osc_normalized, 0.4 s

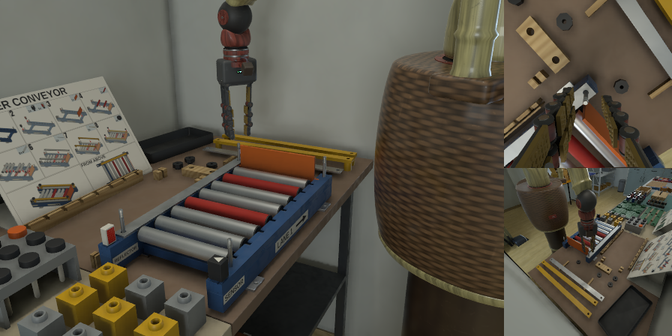R 616 99 149, 0 1 -100, -25 -97 -1, 35. Base. Camera -318 766 487, 74 -56 -36, -61 -79 -2

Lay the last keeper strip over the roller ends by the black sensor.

[0.245, -0.539, -0.098, 0.001, 0.000, 0.555, 0.46, 0.000, 0.000, 0.000]
